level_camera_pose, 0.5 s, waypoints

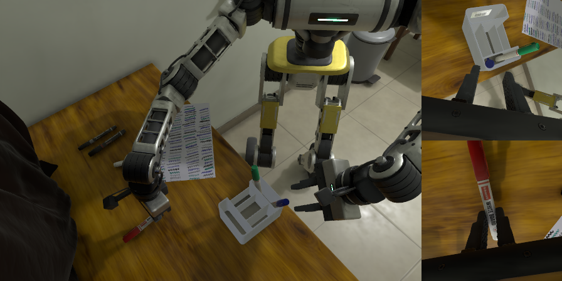R -202 722 259, -8 99 -13, -66 4 75, 14. L 150 604 246, -55 81 20, -5 -26 96, 36. Camera 766, -6 83 56, 100 7 0
R450680315492599487434504575014 L537651311445581520495474596036

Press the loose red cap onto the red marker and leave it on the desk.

R449686314492599488435503576040 L538651312
